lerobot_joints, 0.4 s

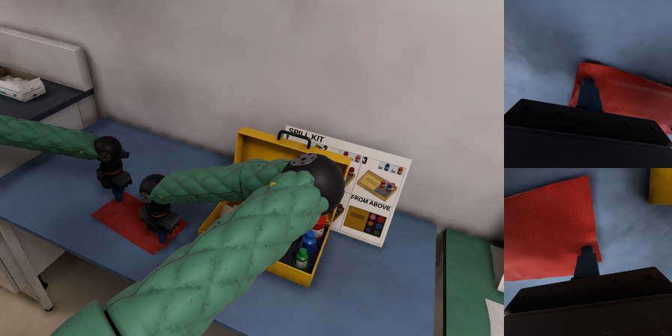R joints 99 24 -122 112 -93 61 -92, 652 -3 775, 0 0 -100, -4 -100 0, 0. L joints 85 50 -104 106 -98 74 -124, 738 245 774, 0 0 -100, -4 -100 0, 0. Torso joints 619. Base. Camera 84 -507 1634, 74 29 -61, 40 -91 6
{"right_j1.pos": 99.2, "right_j2.pos": 24.3, "right_j3.pos": -121.5, "right_j4.pos": 111.6, "right_j5.pos": -92.8, "right_j6.pos": 61.1, "right_j7.pos": -91.7, "right_grip.pos": 0, "left_j1.pos": 85.5, "left_j2.pos": 49.6, "left_j3.pos": -103.9, "left_j4.pos": 106.3, "left_j5.pos": -98.3, "left_j6.pos": 74.1, "left_j7.pos": -123.9, "left_grip.pos": 0, "t1.pos": 619.3, "forward.pos": 0.0, "left.pos": 0.0, "turn_left.pos": 0.0}

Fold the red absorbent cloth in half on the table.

{"right_j1.pos": 98.9, "right_j2.pos": 23.7, "right_j3.pos": -121.4, "right_j4.pos": 112.3, "right_j5.pos": -93.2, "right_j6.pos": 61.0, "right_j7.pos": -90.2, "right_grip.pos": 0, "left_j1.pos": 85.4, "left_j2.pos": 49.4, "left_j3.pos": -103.8, "left_j4.pos": 105.2, "left_j5.pos": -98.1, "left_j6.pos": 74.0, "left_j7.pos": -124.8, "left_grip.pos": 0, "t1.pos": 618.8, "forward.pos": -0.1, "left.pos": 0.0, "turn_left.pos": 0.0}
